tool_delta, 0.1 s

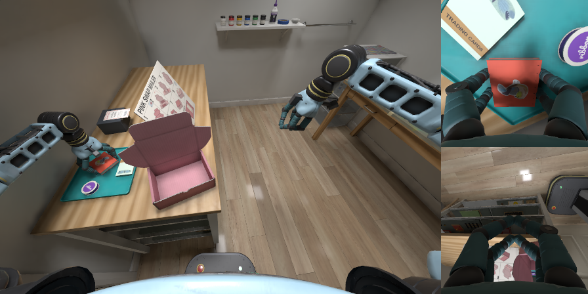R 235 348 391, -20 97 14, 0 14 -99, 0, tips 19 -7 130, 19 6 131, -19 7 130, -19 -6 130. L -500 523 352, 0 100 0, -53 0 -85, 71, tips 19 43 131, 19 -44 131, -19 -43 131, -19 44 131. Base. Head 0 50. Camera 549, 0 77 64, 100 0 0

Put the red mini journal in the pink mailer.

R500500500t500501499i500496498m500497499r500503498 L500500467500500500485t500493500i500511500m500512500r500487500 B500500500
